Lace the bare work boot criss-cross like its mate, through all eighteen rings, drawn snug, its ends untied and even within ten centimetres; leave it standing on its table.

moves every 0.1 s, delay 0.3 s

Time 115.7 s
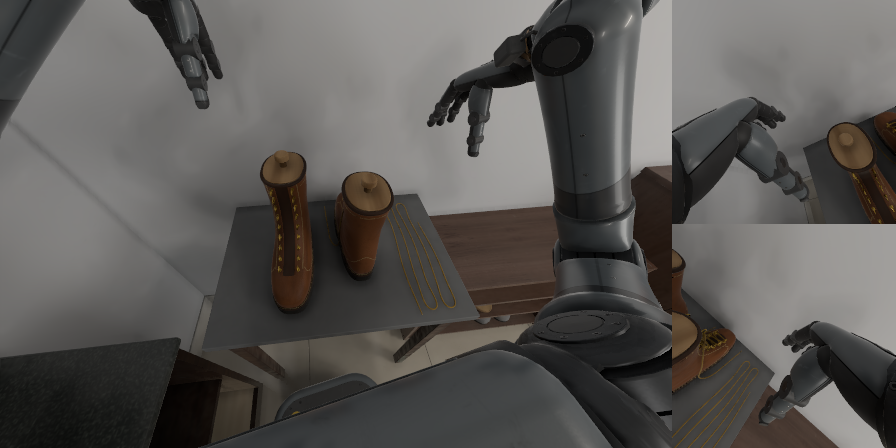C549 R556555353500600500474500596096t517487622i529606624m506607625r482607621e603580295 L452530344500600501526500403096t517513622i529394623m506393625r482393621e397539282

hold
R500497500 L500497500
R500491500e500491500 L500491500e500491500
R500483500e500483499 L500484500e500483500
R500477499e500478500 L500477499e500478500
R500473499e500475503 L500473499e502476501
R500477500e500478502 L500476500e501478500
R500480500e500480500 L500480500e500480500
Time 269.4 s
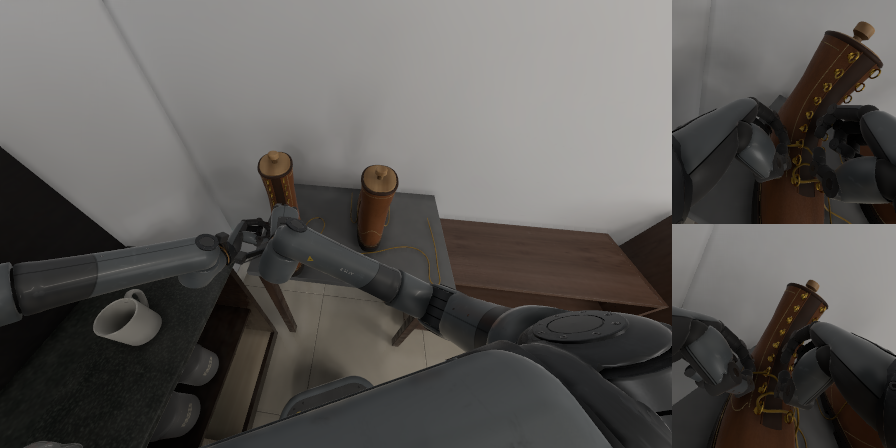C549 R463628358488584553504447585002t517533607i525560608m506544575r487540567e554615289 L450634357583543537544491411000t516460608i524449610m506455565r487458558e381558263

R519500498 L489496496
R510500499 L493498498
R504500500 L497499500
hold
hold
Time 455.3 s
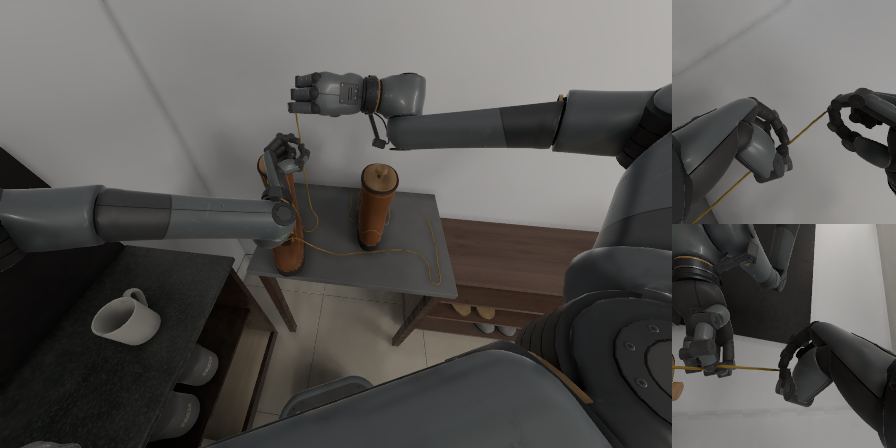C549 R480548371416520550447459426000t517538608i524551609m506544565r487542558e596530307 L479571373568479571574523436000t517462608i524448609m506456575r487460567e402544286

Lt501496497i500505496m500500497r500500497
hold
Li500505497m500500497r500500497
Lm500500497r500500497
L500499500m500500497r500500497
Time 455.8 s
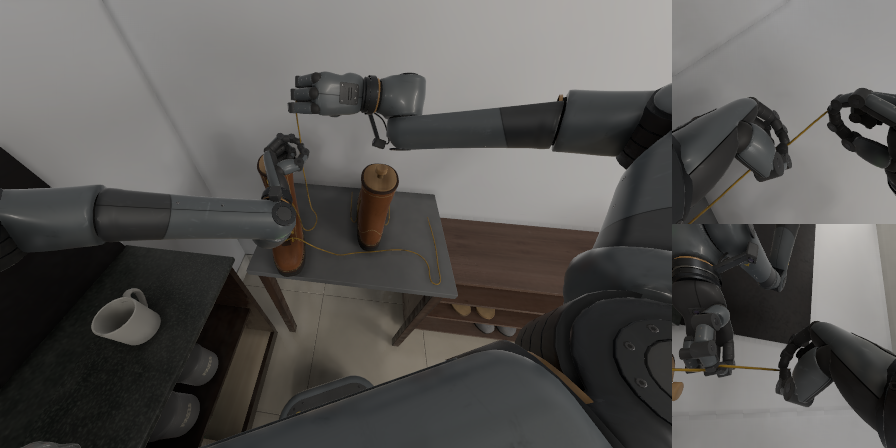C549 R480548371416520550447459426000t517538608i524551609m506544565r487542558e596530307 L479571373568479571574523436000t517460608i524449609m506456574r487460566e402544286

L500498500m500500497r500500497
L500497500m500500497r500500497
L500497500m500500497
Lm500500497r500499498
Lm500499498
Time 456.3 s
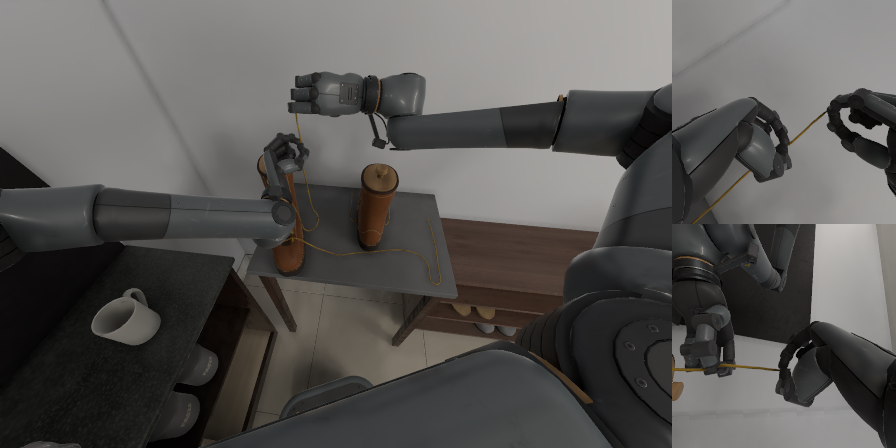C549 R480548371416520550447459426000t517538608i524551609m506544565r487542558e596530307 L479570373568479571574523436000t517460607i524450609m506456569r487460561e402544286

Lr500499499
Lr500499499
hold
hold
hold
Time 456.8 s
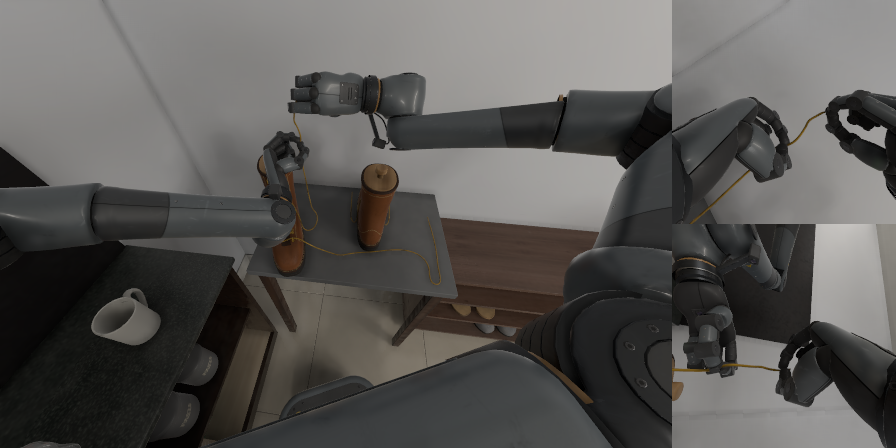C549 R480548371416520550447459426000t517538608i524551609m506544565r487542558e596530307 L480569373568479571574523436000t517460607i524450609m506455565r487459558e402544286

R503501497501500503500
R508502495503500506500 L500498500
R513503492505500509500t501503498i500499498m500500502r500500502 L501497499
R516504491506500511500t500498499i500505499m500500506r500499505 L501496499
R514504491506500509500t500494500i501509500m500500509r500498507e508504494 L500496500
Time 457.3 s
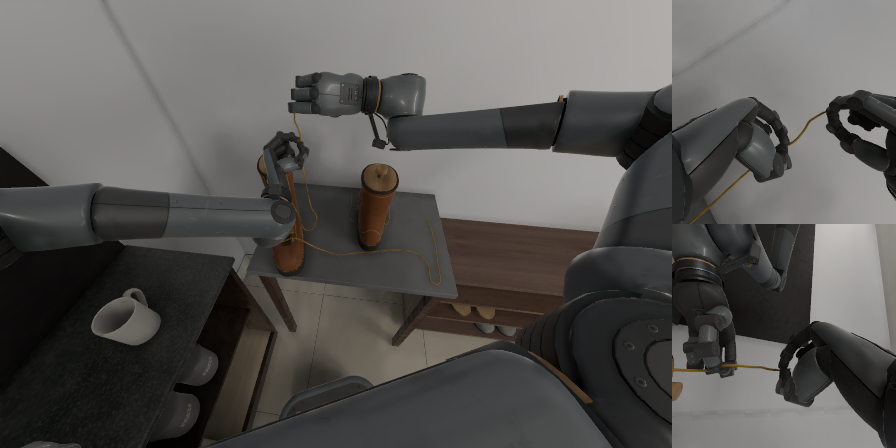C549 R481548370415518550447459426000t517538608i524551609m506544565r487542558e597531306 L479569373568479571574523436000t517460607i524450609m506455565r487458558e402544286

R510503494504500506500t500493500i501509500m500500507r500499507 L499496500
R505501496502500503500m500500504 L499497500
R504500497t500498500i500502500r500500502 L499498500500501500500
R508499495499499500500 L500498501502502502500
R512500493498499499500 L500498501503503504500
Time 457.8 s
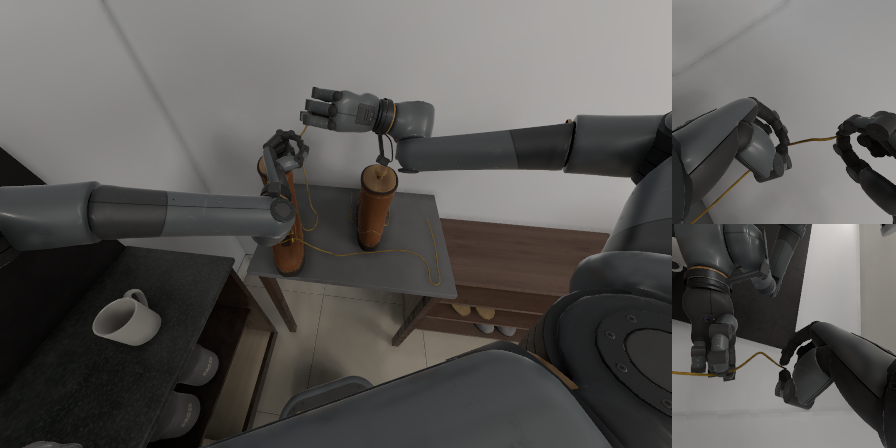C549 R487550366414500551453458422001t517534608i525559609m506544573r487540565e601535303 L480568373568479571574523436000t517460607i524450609m506455565r487458558e401543286

R511506495495499496500 L499496501505506507500
R507512498492499493500 L499495502508508510500
R499519503488500491500 L498495503509509512500
R493524506485501490500 L498495504509510513500
R491525507485502490500 L498495504509510513500e498490497
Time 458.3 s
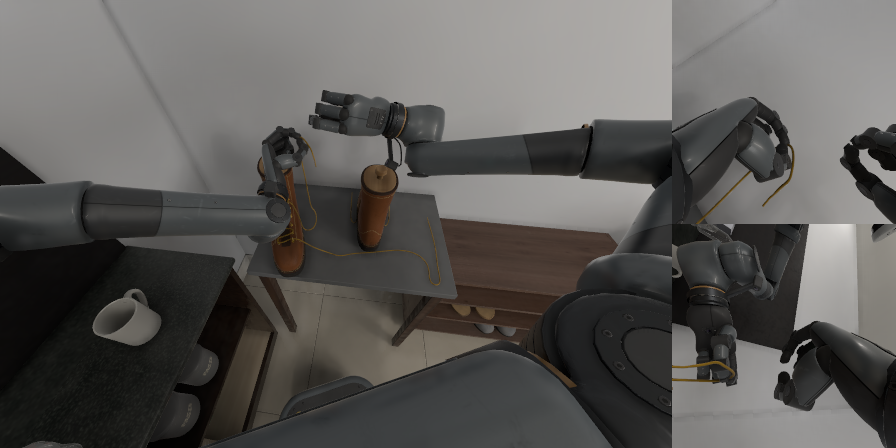C549 R492551364414503550453456423004t517532608i525561609m506544575r487540567e604534299 L479567373573480566568530434000t517460607i524450609m506455565r487458558e400542285

R491523507487503491500 L499494503509510513500
R493517504490503493500 L499493503509510513500
R495511502493503496500 L499494503509511513500
R497505501496502498500 L499494503509511513500
L499494503509510513500
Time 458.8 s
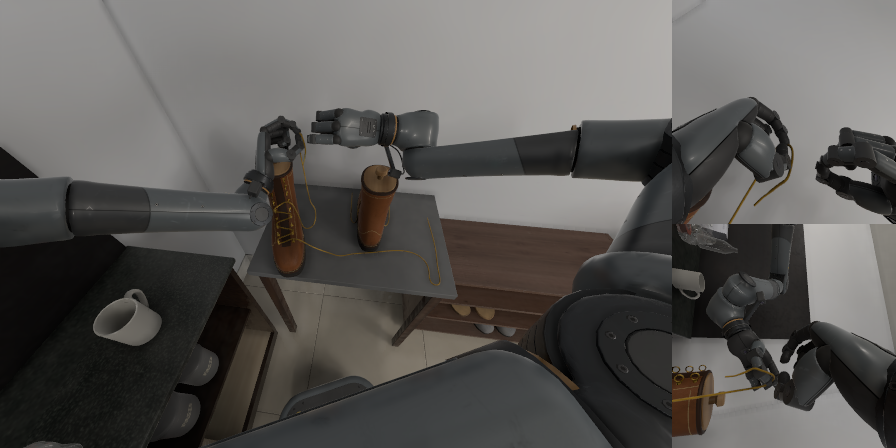C549 R490564366418530548444447436004t517532608i525561609m506544575r487540567e602534302 L480564375587489548546556431000t517461607i524450609m506455565r487458558e399538283

L500493503509510513500
L500493503509510513500e507492504
L500494503509509511500e509492505
R500500500 L500494503508508510500
L500496502505506507500
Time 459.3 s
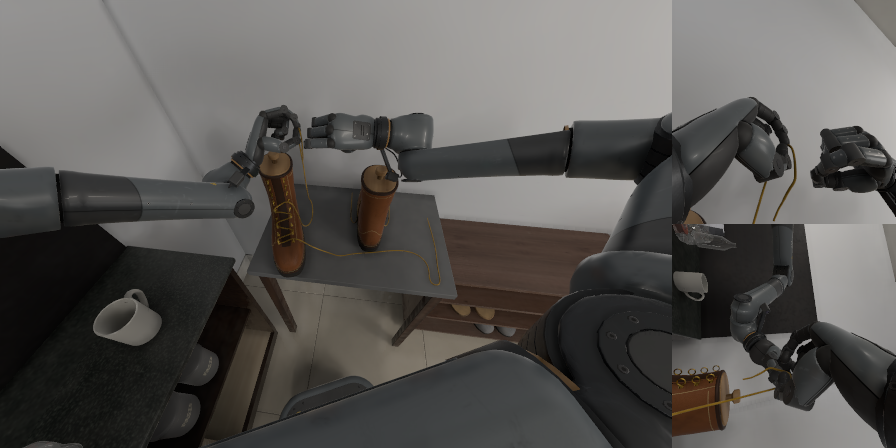C549 R488568367420537548440445442004t517532608i525561609m506544575r487540567e601534303 L480562376595505530516575436000t517461607i524450609m506455565r487458558e399536283

L499497501502503503500
L499499500501501501500
hold
hold
hold
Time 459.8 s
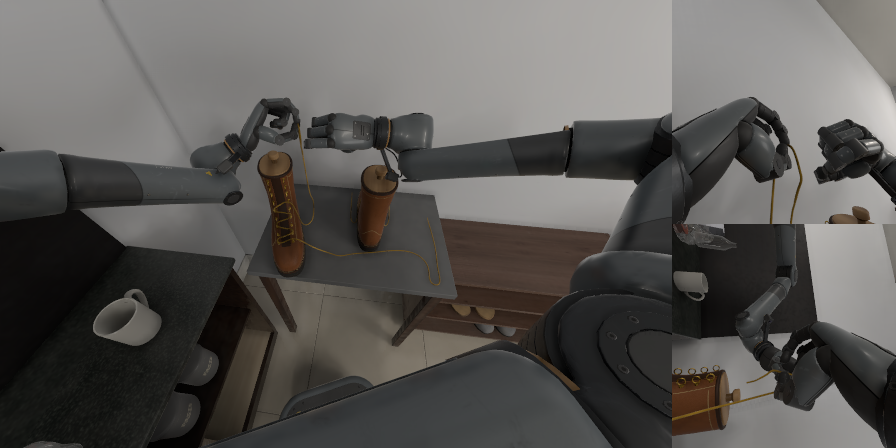C549 R488568367420537548440445442004t517532608i525561609m506544575r487540567e601534303 L480560377597518519496583445000t517461607i524450609m506455565r487458558e402533285

hold
hold
hold
hold
hold
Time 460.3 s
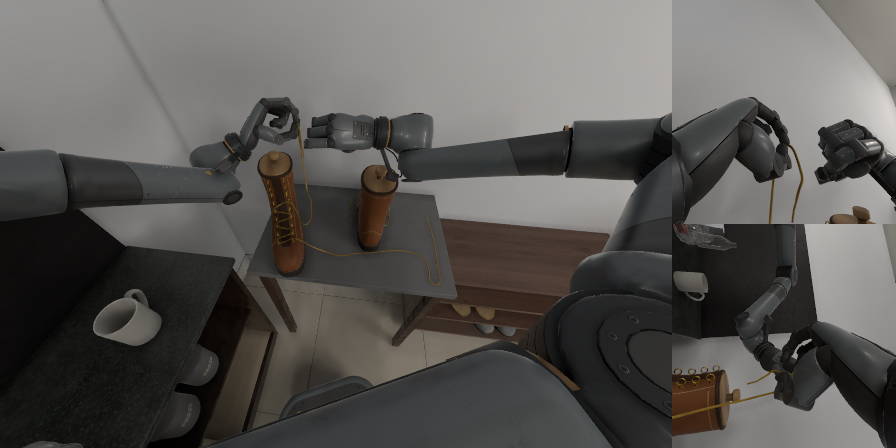C549 R488568367420537548440445442004t517532608i525561609m506544575r487540567e601534303 L480560377597518519495584445000t517461607i524450609m506455565r487458558e403533285

hold
hold
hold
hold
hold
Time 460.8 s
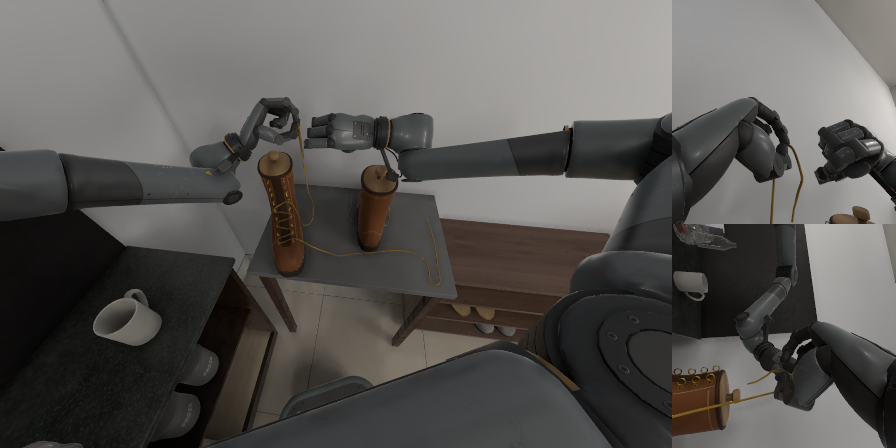C549 R488568367420537548440445442004t517532608i525561609m506544575r487540567e601534303 L480560377597518519495584445000t517461607i524450609m506455565r487458558e403533285

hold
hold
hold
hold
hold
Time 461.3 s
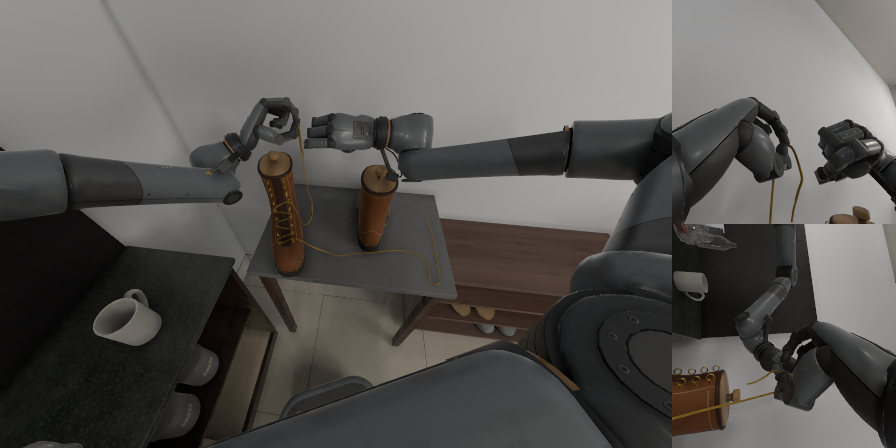C549 R488568367420537548440445442004t517532608i525561609m506544575r487540567e601534303 L480560377597518519495584445000t517461607i524450609m506455565r487458558e402533285

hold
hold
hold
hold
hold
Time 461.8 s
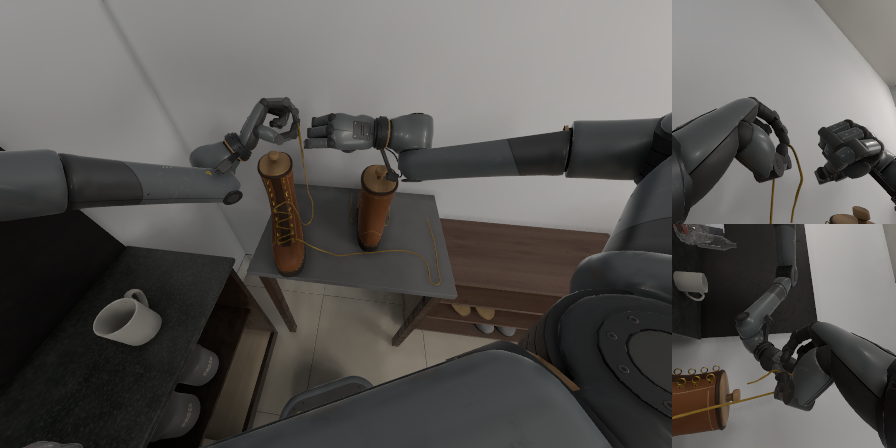C549 R488568367420537548440445442004t517532608i525561609m506544575r487540567e601534303 L480560377597518519495584445000t517461607i524450609m506455565r487458558e402533285

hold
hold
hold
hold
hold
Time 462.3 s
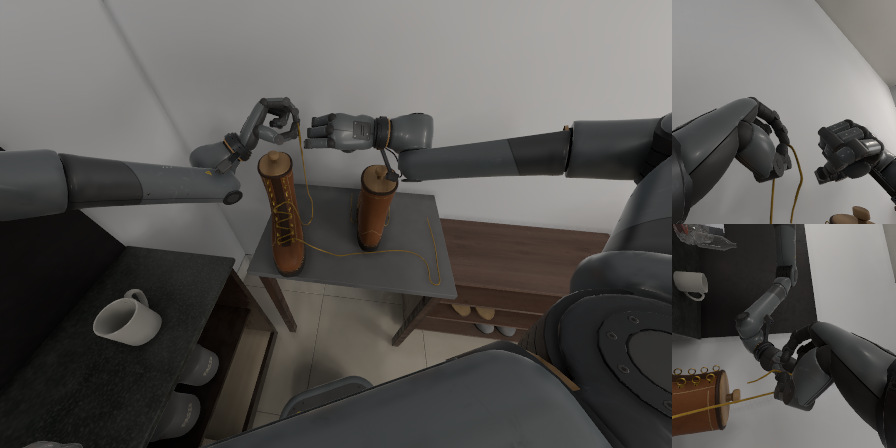C549 R488568367420537548440445442004t517532608i525561609m506544575r487540567e601534303 L480560377597518519495584445000t517461607i524450609m506455565r487458558e402533285

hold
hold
R499500500502500498500
R497501500505500495500
R495501500509501492500
R493502500511501490500
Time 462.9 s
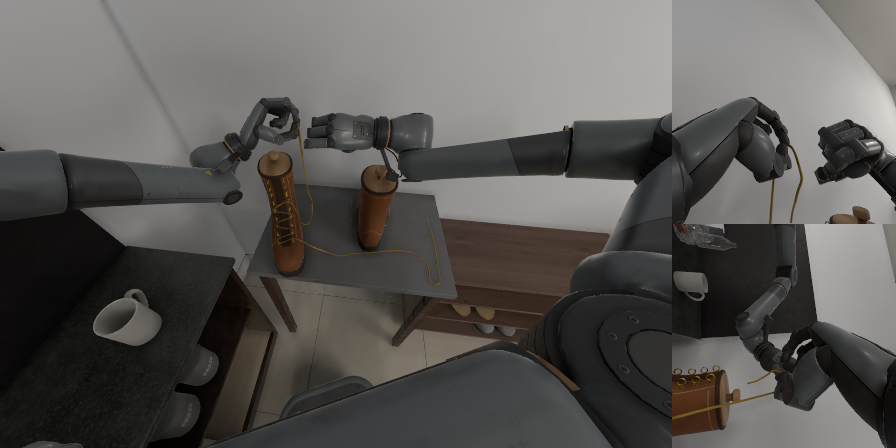C549 R488568367420537548440445442004t517532608i525561609m506544575r487540567e601534303 L480560377597518519495584445000t517461607i524450609m506455565r487458558e402533285

R492503499513501489500
R491503500514501488500
R491503501512501489500
R491504503510501491500
R490504504507500494500
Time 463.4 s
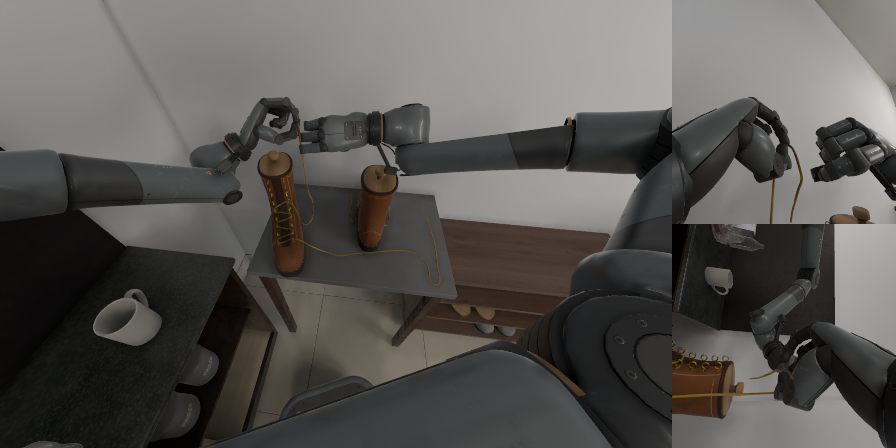C549 R485569367427540555432466435004t517532608i525561609m506544575r487540567e600532303 L480560377597518519495584445000t517461607i524450609m506455565r487458558e403533285

R491505506503500496500
R493504505501500498500e492497506
R495503504e495499504
Re498501502
hold
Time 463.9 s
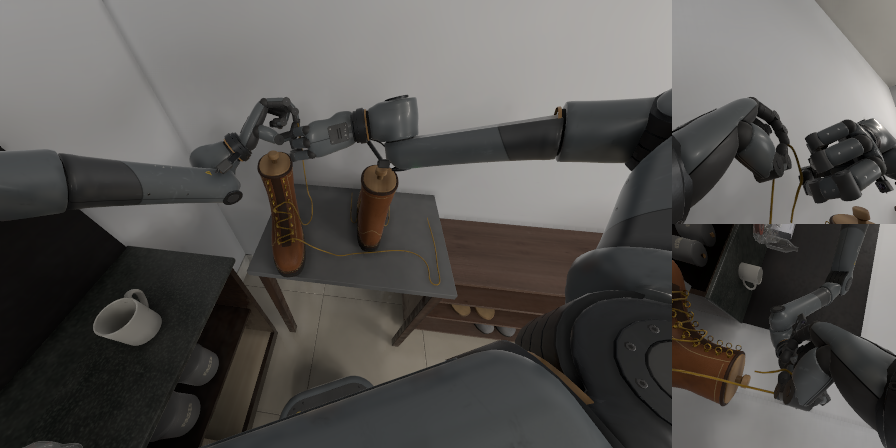C549 R480571369433541562428487432004t517532608i525561609m506544575r487540567e597530306 L480560377597518519495584445000t517461607i524450609m506455565r487458558e403533285

hold
hold
hold
Rt500504500i500497500
Rt500506500i499495500
hold
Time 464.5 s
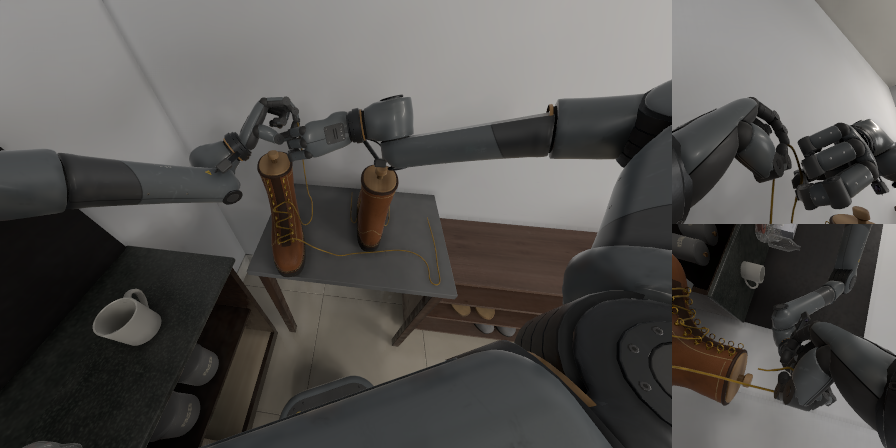C549 R479572371434541562428487432004t517532608i525561609m506544575r487540567e595530307 L480559377597518519495584445000t517461607i524450609m506455565r487458558e402533285

Rt500504500i499495500
Rt500503500i500495500
Rt500503500i500495500
Rt500504499i499495499
Rt500505499i499494498
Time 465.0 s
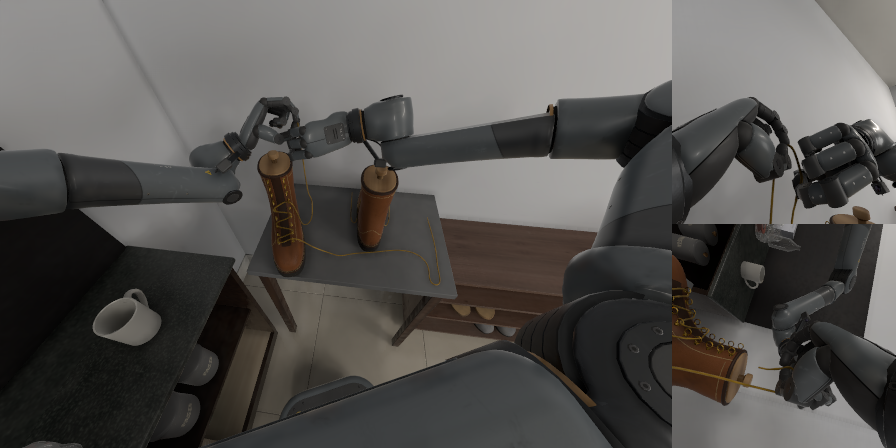C549 R479572371434541562428487432000t517537608i525556609m506544575r487540567e595530307 L480559377597518519495584445000t517461607i524450609m506455565r487458558e402533285

Rt500501499i500498499
Rt501504498i500496498m500500499r500500499
Rt501506497i500495497m500500497r500500497
hold
Rm500500497r500500497
R499499498m500500497r500500497
R498498497m500500497r500500497
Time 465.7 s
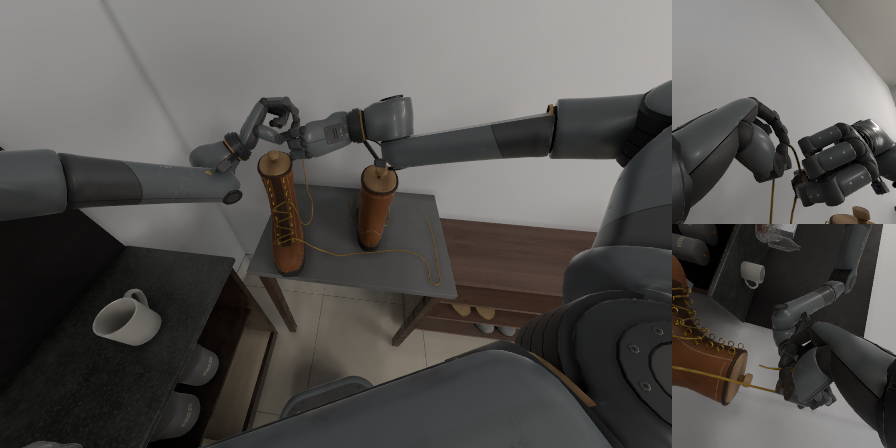C549 R479572371434541562428487432000t517538609i524552610m506544573r487540565e595530307 L480559377597518519495584445000t517461607i524450609m506455565r487458558e402533285

R497497496m500500497r500500497
R497496495m500500497r500500497
R498497496m500500497r500501498
Rr500501498
Rm500501498r500501499
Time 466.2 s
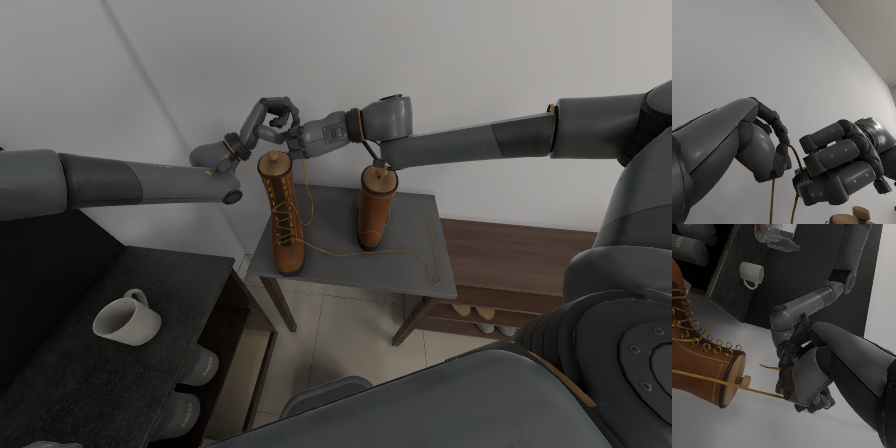C549 R478571369433542562428487432000t517538609i524552610m506544568r487540561e595530307 L480559377597518519495584445000t517461607i524450609m506455565r487458558e402533285

Rr500501499
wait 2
Lt501497498i500503498r500500501
Lt501501499i500497499m500501504r500501504
Lt501505500i501492500m500501508r500502507
Lt501507500i501490500m500501508r500502507
Lt501507501i501491501m500500506r500501505
Lt500503500i501496500r500500503
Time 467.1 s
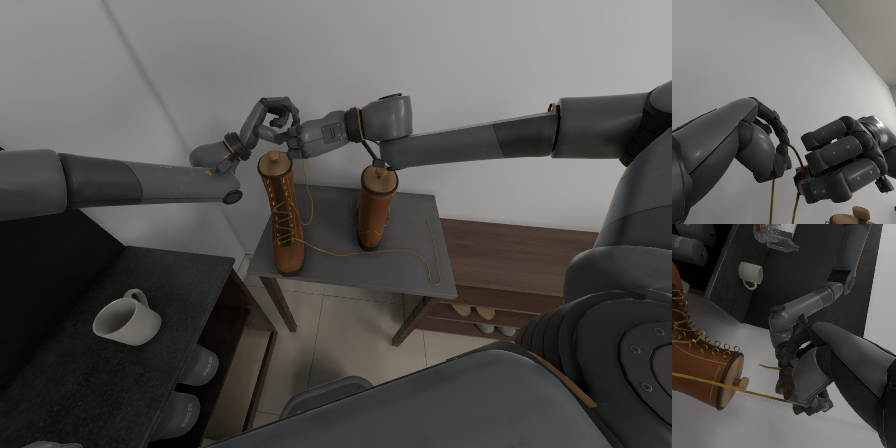C549 R478571369434541562428487432000t517538609i524552610m506545565r487542558e595530307 L480559377597518519495584445000t517461607i524450609m506455566r487458559e402533285

Li500499500
hold
hold
hold
L499500499500500501500
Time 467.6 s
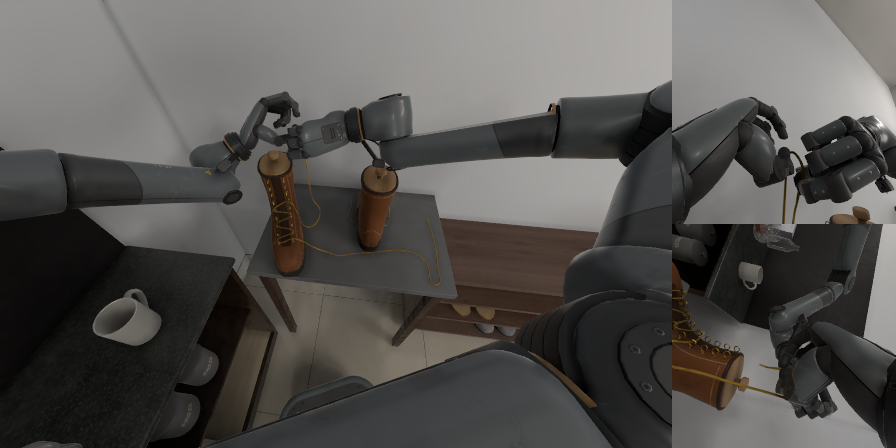C549 R478571368433542562428487432000t517538609i524552610m506545565r487542558e595530307 L480559377597518519495584445004t518468607i525439609m506456575r487460567e402533285

L497500499500500503500
R500500499500500501500 L492500498499500506500
R501501497 L486500497498500510500
R503503492498500503500 L482501496497500513500
R506506485494499507500 L481503495497499513500
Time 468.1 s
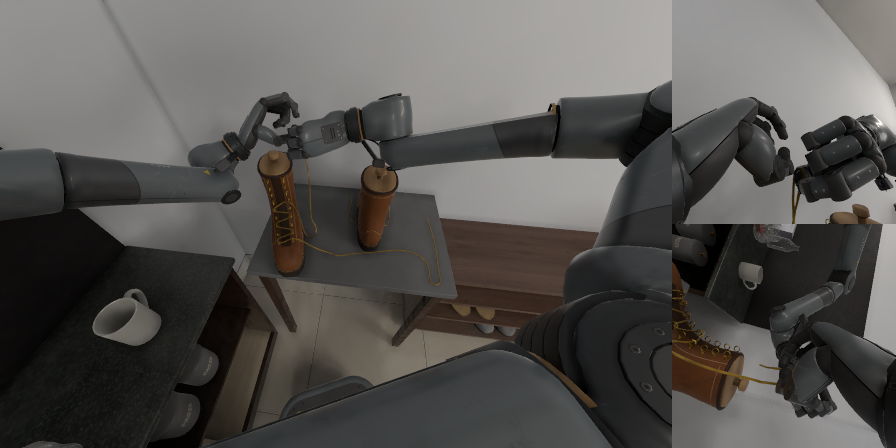C549 R478571368433542562428487432000t517538609i524552610m506545565r487542558e595530307 L479560377596520519494583445003t518468607i525440609m506456575r487460567e402532284

R510510479492499510500 L482507496497499509500
R512513474490499513500e517515487 L486510496498499504500e496495494
R512514472489500515500 L489512497499498501500
R512513473488500515500 L489514497499498500500
R511513474488501514500 L488514497499498499500
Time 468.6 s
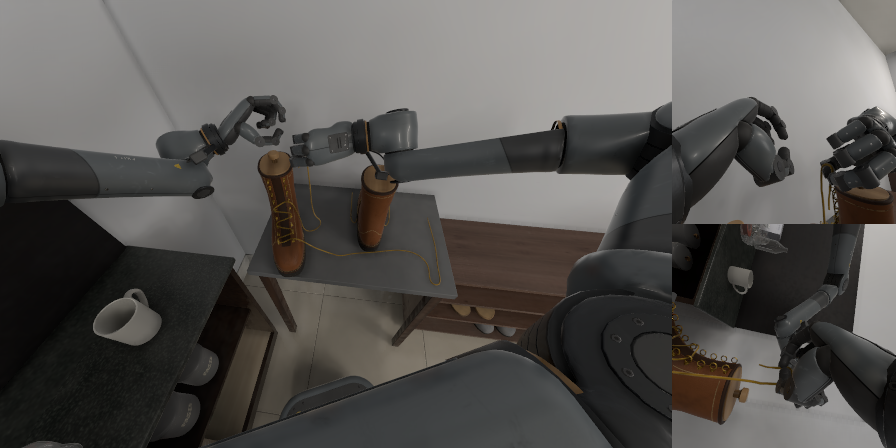C549 R480573362429539559431475432000t517538609i524552610m506545565r487542558e600535304 L470562375590539518478578441003t518467607i525440609m506456575r487460567e398525279

R509512474488501514500 L488514497499498499500
R509512475488502515500 L489514496499498499500
R509512476488502515500 L490514496499498499500
R509512478488503514500e504506496 L490514497500498499500
R507512480488503513500e502508499 L489514497500498499500e493511496
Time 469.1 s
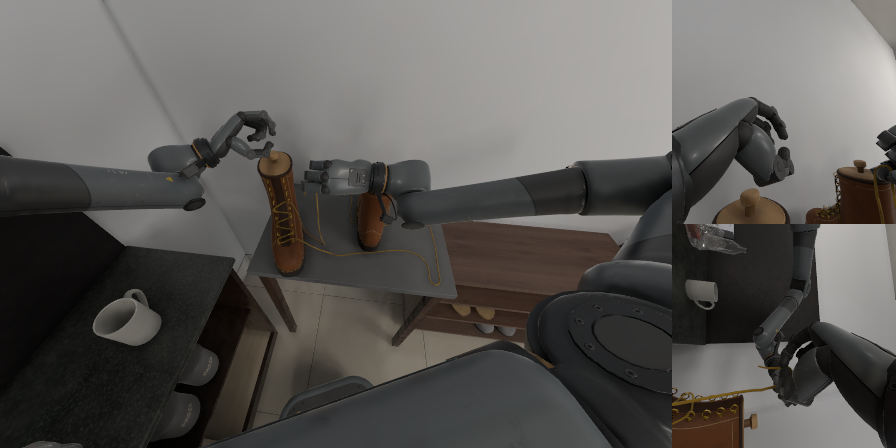C549 R486580347420530552441443442000t517539608i524552610m506545565r487542558e608542297 L464569373589539521481577439003t518467607i525440609m506456575r487460567e395527277

R504513486488504513500 L488514497499498499500e492511495
R501517494487504514500 L489514497e494509496
R499519501487505514500 L490514497499498500500
R497521506488505513500 L489514498499498500500
R496521508488506513500 L489514497499498499500
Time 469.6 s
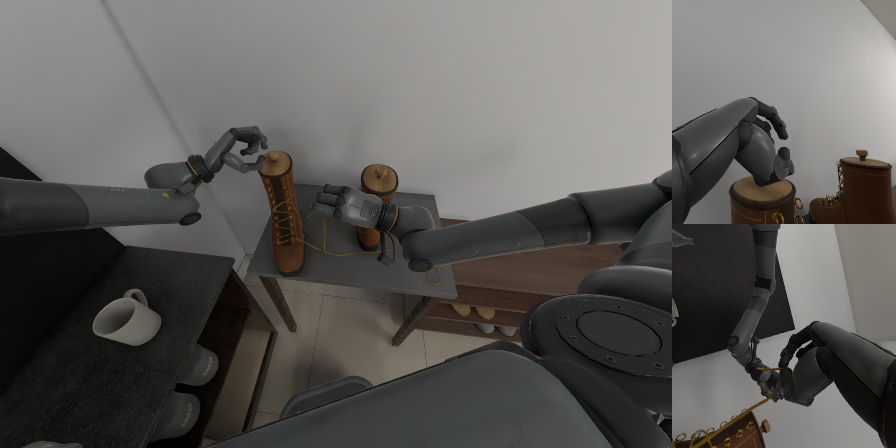C549 R490586337417520552457419462000t517539608i524552610m506545565r487542558e610547295 L458577372589538524485576437003t518467607i525440609m506456575r487460567e392532275

R496521509487506513500 L489514497
R496520508487507512500 L489514496499499499500
R495520508488507512500 L490514497499498499500
R495520508488508512500 L490514497
R496519508488508511500 L489513497500498500500
